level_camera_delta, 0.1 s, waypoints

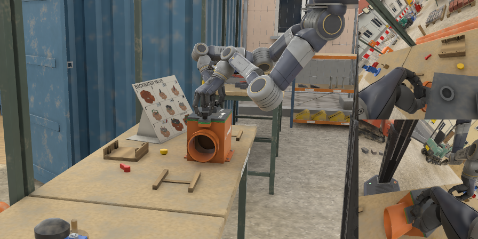R 163 338 1924, 0 100 0, 49 0 -87, 30, tips 15 25 124, 24 70 125, 6 71 125, -10 40 64, -21 39 58. L 98 338 1676, 0 100 0, 87 0 50, 30, tips 15 -23 124, 24 -67 125, 6 -69 125, -10 -40 64, -21 -39 57. Base. Camera 544, 0 21 98, 100 0 0

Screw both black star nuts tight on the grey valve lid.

R500500500500528501485t501514497i499492499m500492498r500500500l501499499 L501499499500528500486t501484496i499508498m500507498r500500498l501500498 B499500500
